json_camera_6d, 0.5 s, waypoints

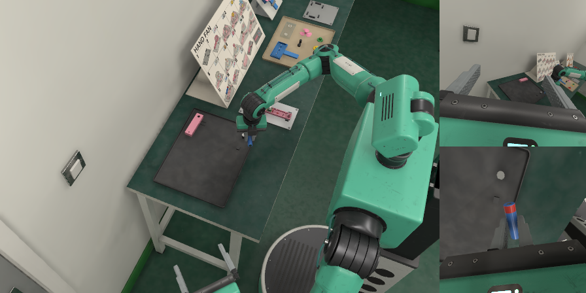R 119 -36 1707, -1 54 84, 100 -5 4, 17. L -49 282 1068, -41 -73 55, 90 -41 13, 110. Base. Camera 1526, 1 -54 -84
{"right": {"position": [0.119, -0.036, 1.707], "rotation": [-0.058, -0.842, 0.536, 0.998, -0.046, 0.035], "gripper": 0.017}, "left": {"position": [-0.049, 0.282, 1.068], "rotation": [-0.133, -0.547, -0.827, 0.903, -0.410, 0.126], "gripper": 0.110}, "base": [0.000, 0.000, 0.000]}

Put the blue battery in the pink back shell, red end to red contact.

{"right": {"position": [0.198, -0.124, 1.765], "rotation": [-0.608, -0.671, 0.424, 0.794, -0.512, 0.328], "gripper": 0.000}, "left": {"position": [-0.049, 0.281, 1.068], "rotation": [-0.132, -0.547, -0.827, 0.903, -0.410, 0.127], "gripper": 0.110}, "base": [0.000, 0.000, 0.000]}
